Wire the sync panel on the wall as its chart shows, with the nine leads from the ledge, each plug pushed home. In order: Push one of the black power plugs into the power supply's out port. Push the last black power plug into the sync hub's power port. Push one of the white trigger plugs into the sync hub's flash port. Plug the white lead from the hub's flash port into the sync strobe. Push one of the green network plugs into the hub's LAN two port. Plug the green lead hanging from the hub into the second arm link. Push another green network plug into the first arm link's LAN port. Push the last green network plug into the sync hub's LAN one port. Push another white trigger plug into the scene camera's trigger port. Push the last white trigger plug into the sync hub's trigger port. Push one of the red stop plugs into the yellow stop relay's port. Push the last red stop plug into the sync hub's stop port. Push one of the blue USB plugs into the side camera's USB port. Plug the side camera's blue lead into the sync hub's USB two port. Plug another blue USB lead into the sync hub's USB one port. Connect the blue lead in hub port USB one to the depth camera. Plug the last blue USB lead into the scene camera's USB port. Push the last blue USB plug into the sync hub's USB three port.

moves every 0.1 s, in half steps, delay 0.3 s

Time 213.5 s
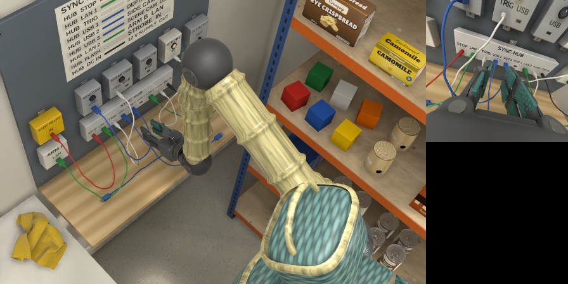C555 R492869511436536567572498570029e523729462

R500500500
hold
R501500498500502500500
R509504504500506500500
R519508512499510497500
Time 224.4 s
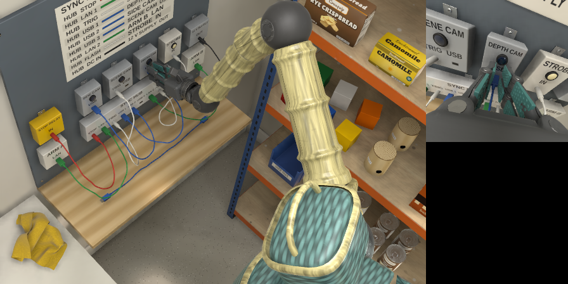C555 R491844554430529565568498573016e566717485

R500502500
R498502499502500501500
hold
R501496496
R508490490
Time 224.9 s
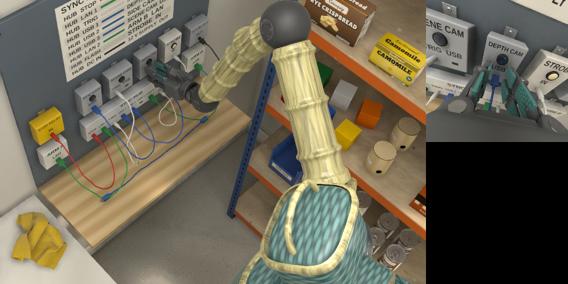C555 R490844554430530565568499573029e566717485

R515482482
R532474467
R546470454
R559470442
R564474435
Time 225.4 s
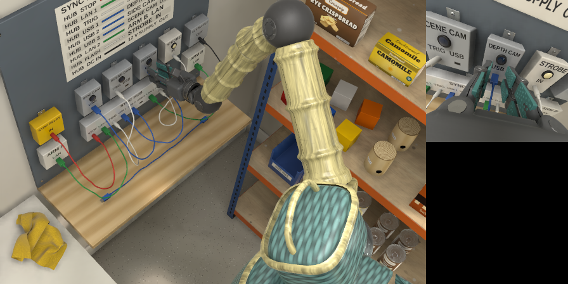C555 R493842552430530566568498573029e567715483

R556482445
R541488460
R521496480
hold
R498500499
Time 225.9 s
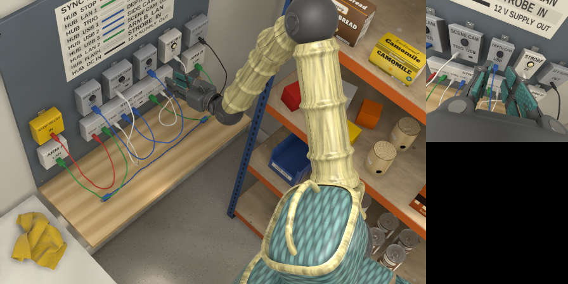C555 R507836538430530566568498573029e577705478

hold
hold
hold
R500508489498496499497
R498518473496492499500
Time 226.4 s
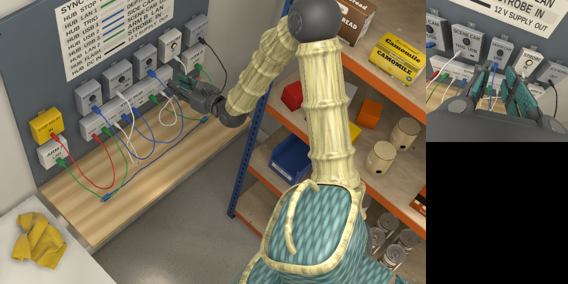C555 R510835535430530565568498573029e579703477

R497532452494486498500e508516518
R494544433495480496500e504524523
R492556422496476494500
R489560418496476494500
R485562417496474494500
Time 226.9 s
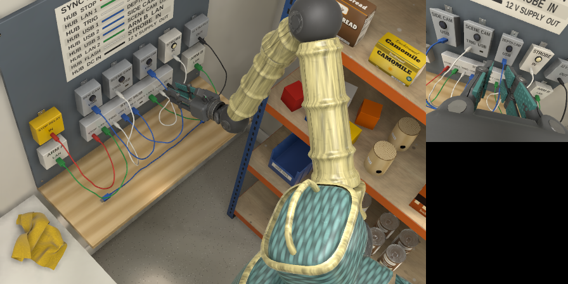C555 R509839530427532561564499577026e580705479

R483562418496472494500
R479564421498472495500
R476568424498470495500
R471568426497470497500
R466568429497470497500
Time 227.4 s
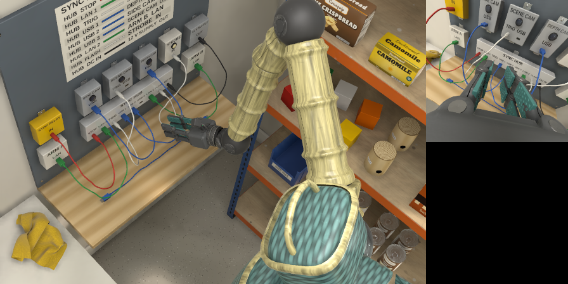C555 R506857506417538540543499590026e574715485

R460570433499468497500
R456572438500468496500
R452572441500466496500
R447572443499466497500
R443572448499466497500
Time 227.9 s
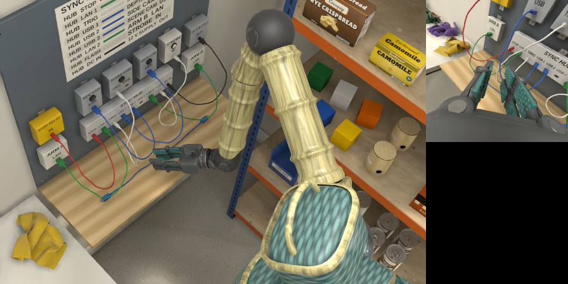C555 R497875487410541515516499599026e560731492

R440572451500466496500
R438570456502468494500
R436568460501468496500
R440562468500470496500
R444554478500474496500
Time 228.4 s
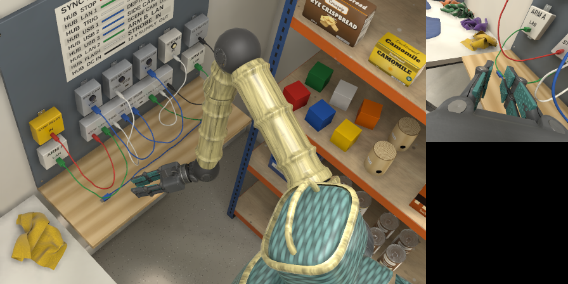C555 R482895473411544487485500599026e543748492

R452538501501480496500
R461524523503484497500
R466510538501490498500
R472504545500494500500
R477502543500494500500
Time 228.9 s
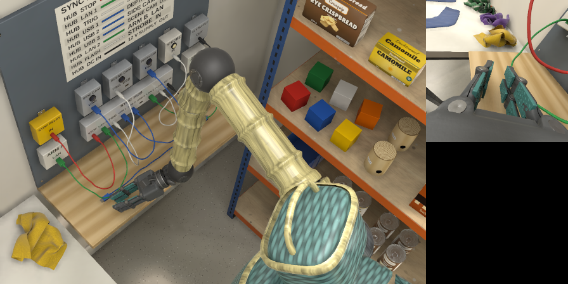C555 R468909468418547468464500593026e529762487

R481502538
R485500526500498500500
R492500514
R496498505
R499498502
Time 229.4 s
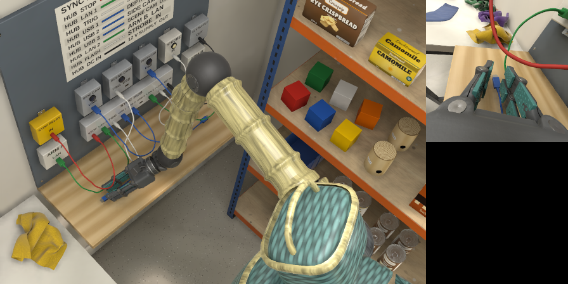C555 R460911479421548462457500590026e527766487

hold
R500500500
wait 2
R498504499499496502500
R496508499499492504500
R494514500499494504500
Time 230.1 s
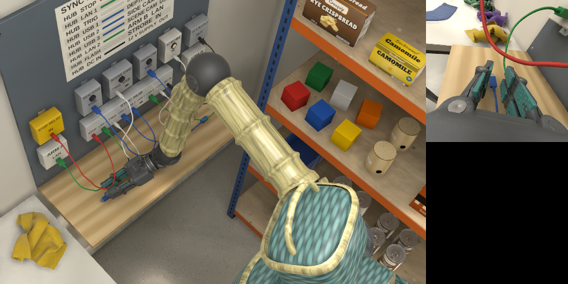C555 R460911480421547462456500590026e527766487

R496520499
R496518499499498502500
R498512499
hold
R501502498
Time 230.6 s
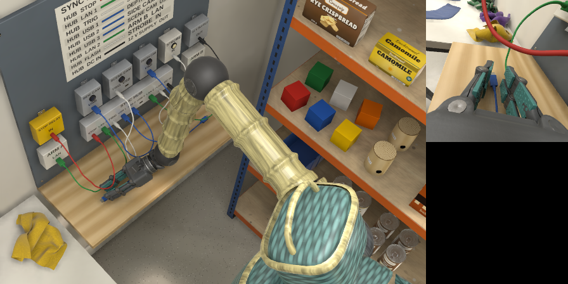C555 R459914480421545458453500588026e526771487

R501502498500502500474
hold
hold
R498502499
hold
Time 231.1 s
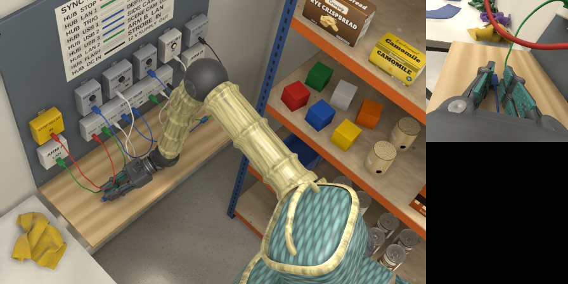C555 R459915480421544458453500588020e526772488

hold
R499498497
R503492493
R511486478500502500500
R518484464500506500500
R526486450500510500500
R531488441500512500500
R533484442500516500500
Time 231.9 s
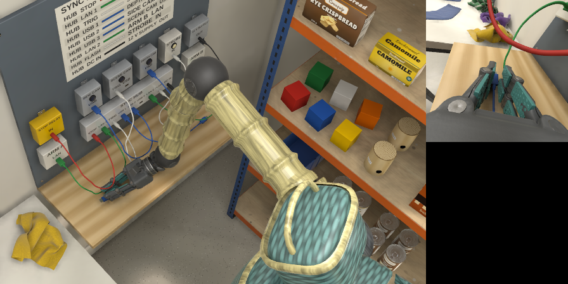C555 R460914478421545458454500589016e527770488

R533472448500520500500
R529454460500526500500
R527440470500532500500
R524432477500534500500
R522428481499536502500
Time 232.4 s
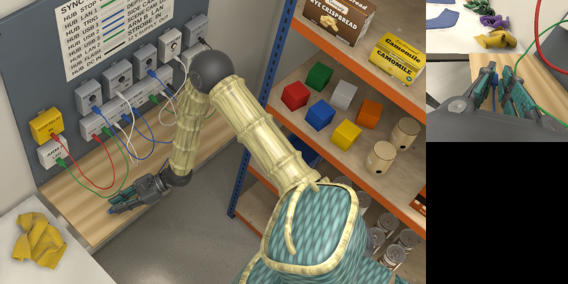C555 R468909464416545470467500594016e530764488

R522424487499536502500
R521422495500536500500
R520418504500536500500
R519414512500536500500
R518410524500536500500
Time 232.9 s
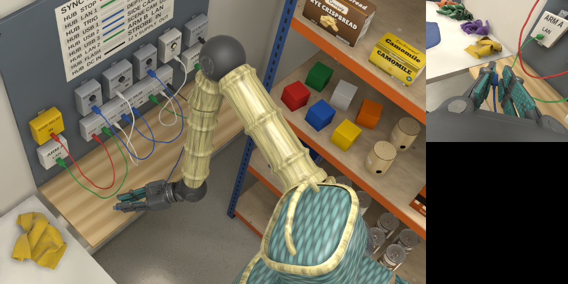C555 R474893459411545495495500600016e535748486

R518412537499536502500
R517414550499534502500
R515418560502530501500
R514426570502526501500
R511434575500524500500
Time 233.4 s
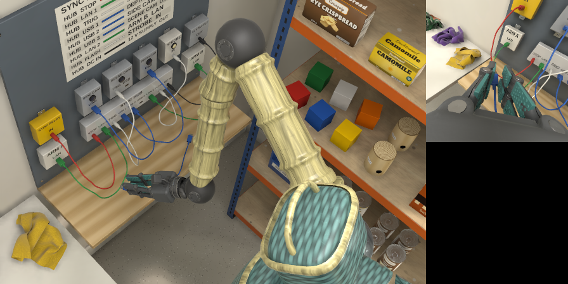C555 R480870462414545525528500596016e543726478

R510442585500524500500
R509450592500522500500
R504460594500518500500
R503468598500518500500
R498474598502516501500
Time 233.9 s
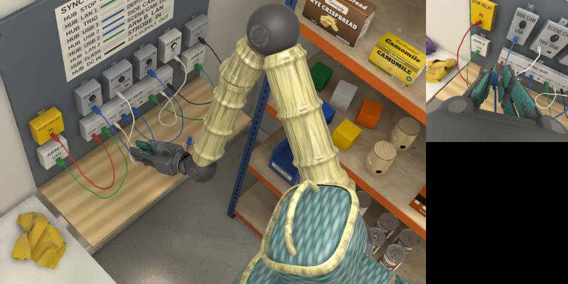C555 R485849482424545547553500585016e558707471

R497480595502514501500
R495486590500514500500
R493492583500512500500
R489496571500510500500
R486500563500508500500
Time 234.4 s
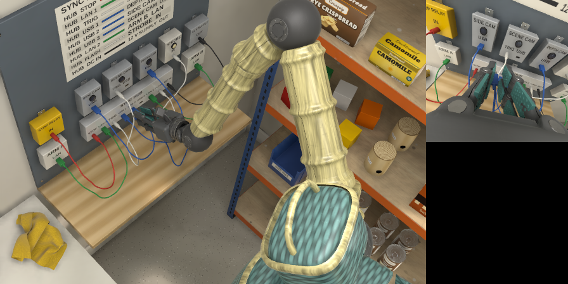C555 R485840508432545558565500576016e567703471

R484506552
R481510542e493522519
R480510535e491520518
R480508529e489518513
R484506519e491514507
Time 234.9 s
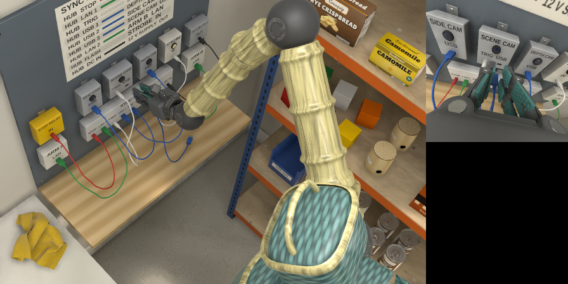C555 R482840527437545563571501570016e567706474

R490502509e494508504
R495500502e496502500
Re497502501
R500500500
R500500500500502500500
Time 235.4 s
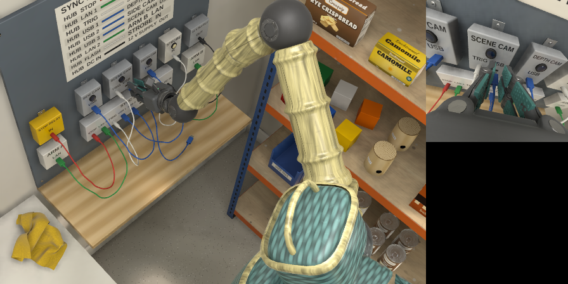C555 R477842534437545563571501570016e564710477

hold
hold
hold
hold
R497504501508506497500
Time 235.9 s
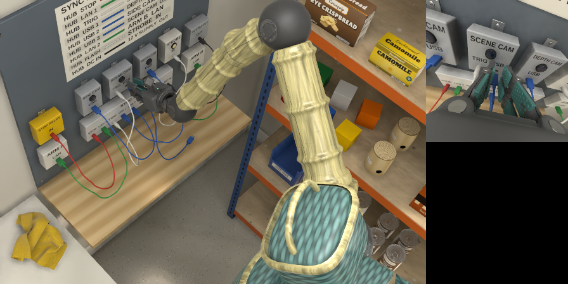C555 R477842535437545564572501570016e564710477

R492508503512512496500
R489506502510510497500
R488502504
R493498508
R494498510
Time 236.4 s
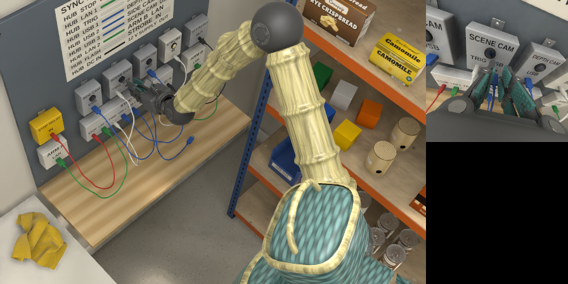C555 R477843535441543568574497567016e557710474

R489500513507500505500
R487502510510500508500
R488500508508500507500
hold
R488498508
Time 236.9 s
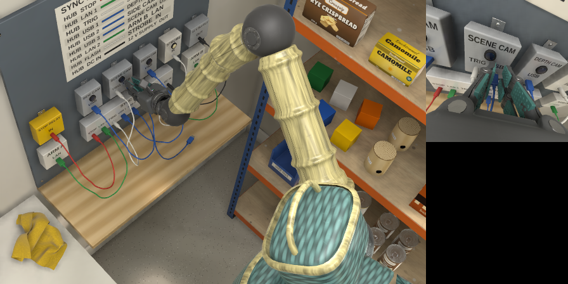C555 R475844536442541570575495565016e554711473

hold
R493498506503500503500
R493498508513500511500e501526524
R490500509520500521500e495542535
R486500514515500517500e492536527
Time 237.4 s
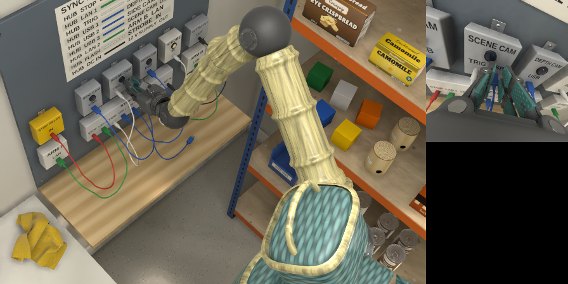C555 R474844537441538571576495565016e553713474

R482498519509498510500
R482498519510500508500
R484500519514500514500
R485500518512500513500
hold
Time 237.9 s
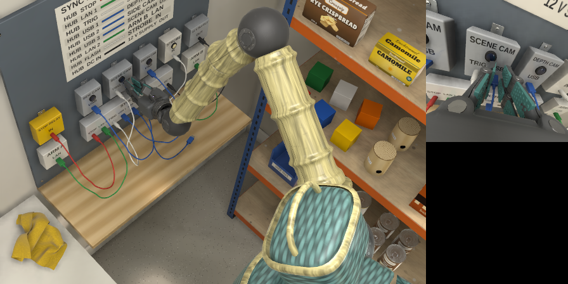C555 R474844536438527574576497565016e553718479

hold
R482498519501502498500
R482498519496502494500
R481498521497500497500
R481500522
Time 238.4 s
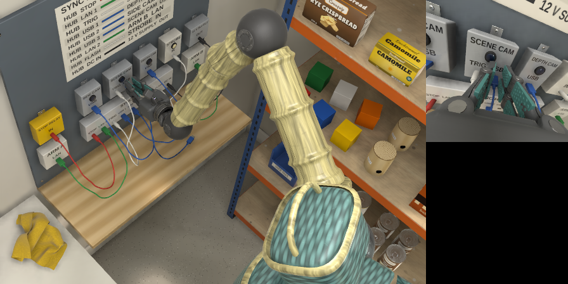C555 R474844536437521574576498565016e552721481

R481502521510500508500
R482502519514502514500
hold
R481500521506500507500
hold
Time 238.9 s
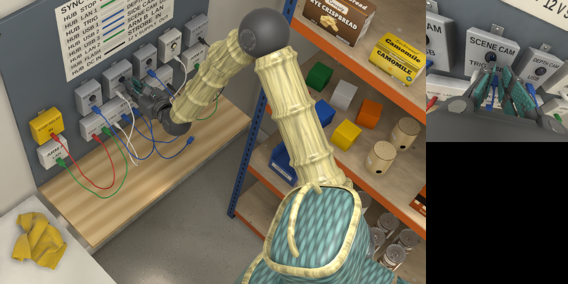C555 R474844537437525574576497565016e553719479

hold
R489498511504500501500
R497498501502500501513
R500498500502500501500
hold
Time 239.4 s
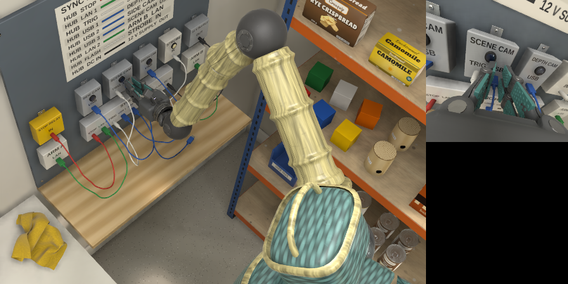C555 R474844536437521575576498565016e552721480

hold
R501498496
R506492490
R513482484
R517476479
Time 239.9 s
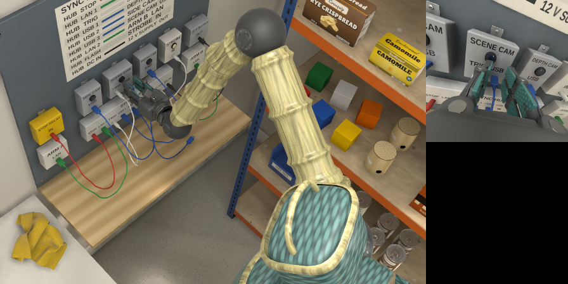C555 R474844537437521575576497565029e552720480

R515480478
R507488488
hold
hold
hold
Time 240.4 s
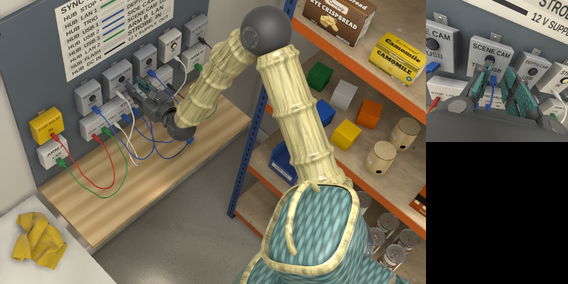C555 R477840532437520575576497565029e555716478

R513502494497502497500
R528506489497506492500
R550512483495510485500
R567522477493516480497
R579528475492520476500
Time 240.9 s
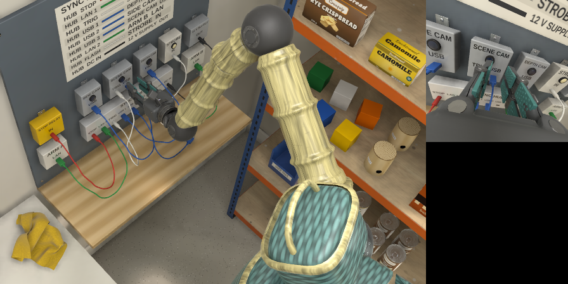C555 R478840532437521575576497565029e555715477

R584536477492522476500
R586540482492526476500
R586546484490528475500e467498474
R584550488490528477500e466508482
R582556493489530479500e465518491
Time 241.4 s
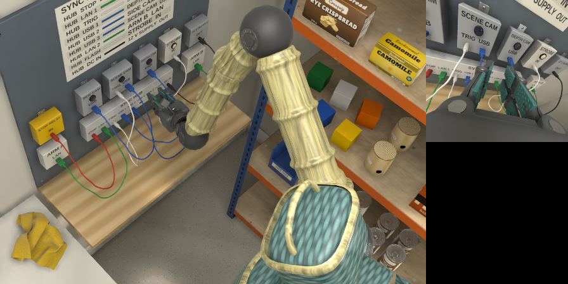C555 R497846527454536581583486554026e552709470

R577564500489532483500
R571574506489534489500
R560582512490534498500
R548590519492532505500
R532596523495528513500
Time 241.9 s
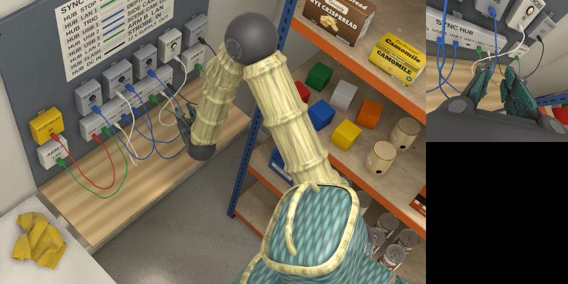C555 R519861524483550585590473533026e544713467

R513596527499522519500
R498594527502516522500
R487590529503510525500e508598561
R480580529502506522500e512588552
R477568525500504517500e512574541
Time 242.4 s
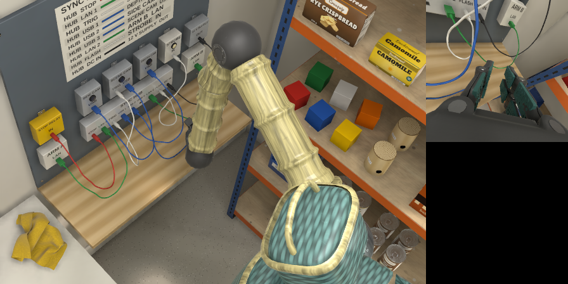C555 R529882529502555584597480511026e540734482

R481546516499502513500e506546524
R488524508499500508500e506524513
R494508504
R497502501
hold
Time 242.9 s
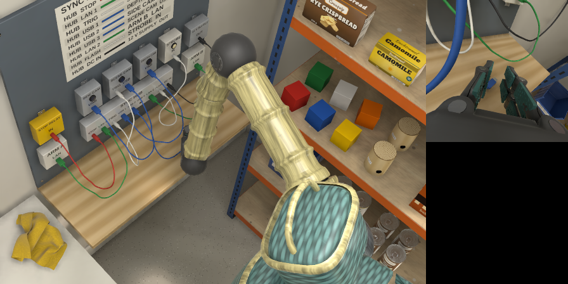C555 R525905537499554584600499502026e541755493

hold
hold
hold
R500500500500506500500
R498504499503514499500
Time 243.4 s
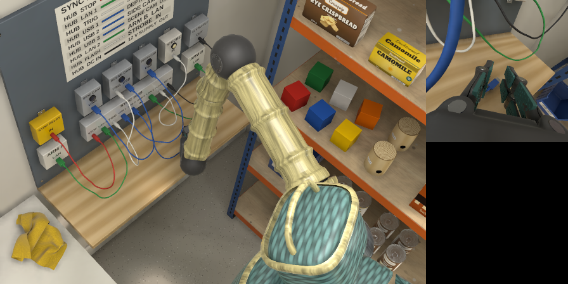C555 R524906538498554584600500503026e542756494

R496508500507522498500
R496512500509530499500
R496512500509534499500
R497514501508534497500
R498514499508528497500
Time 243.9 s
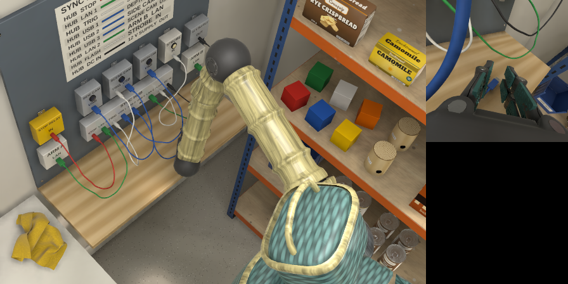C555 R524907538506552585600500493026e539759493

R498516499507524498500
R497518501
R499520502500506500500
R502516501500502500500
R501510503
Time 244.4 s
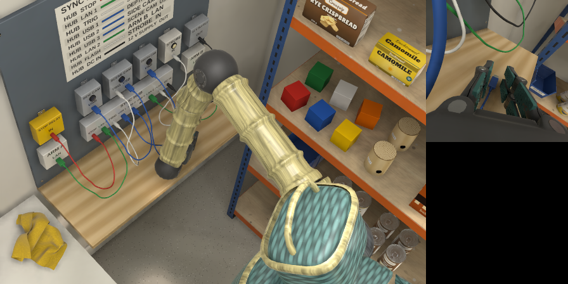C555 R523912538531545583594500465026e532768491

hold
R501502498
R501502498500500500474
hold
hold
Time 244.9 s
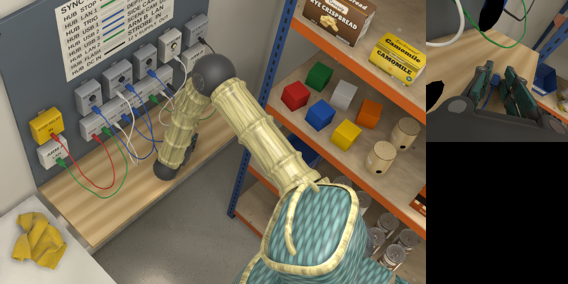C555 R523915539532545583593500463026e531772492

hold
hold
hold
hold
hold
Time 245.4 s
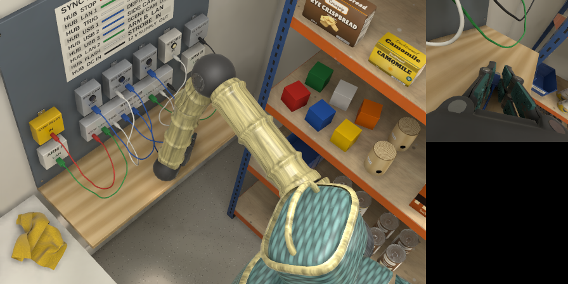C555 R523915539533545583593500463016e531772491

R500494500500498500500
R501484498500496500500
R502472490500490500500
R504464480500482500500
R504458461500472500500
R507452445500466500500
R506442434500464500500
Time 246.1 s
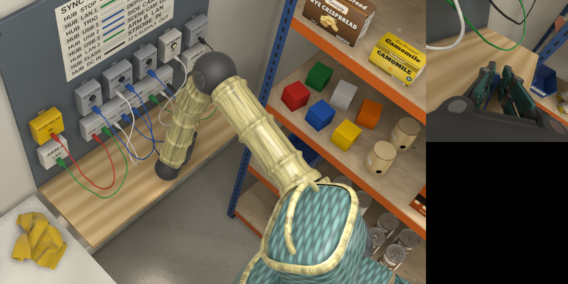C555 R523913538531545584594500466016e532768491

R502434428500464500500
R493426431502464501500
R482420437502464501500e506424468
R468416455501466498500e512420464
R456418476501464498500e520416465
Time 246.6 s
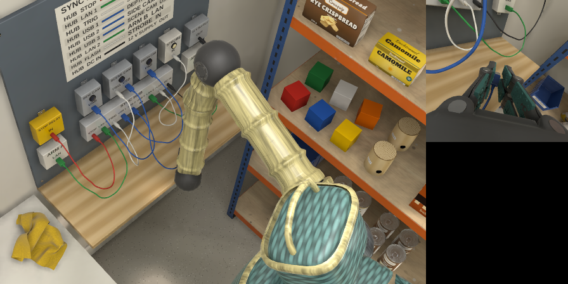C555 R525898523502546589600500497016e532752485

R443428503500462500500
R433442528501462503500
R428460553502462501500
R427478570500462500500
R431496578500462500500
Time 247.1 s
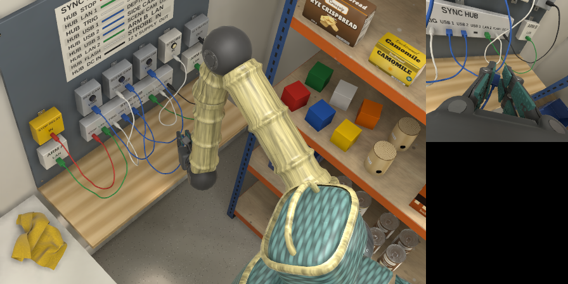C555 R517879513476546586596500527016e536731476

R438508581500464500500
R446516578500466500500
R454520568499470502500
R465518557500476500500
R474516546500482500500
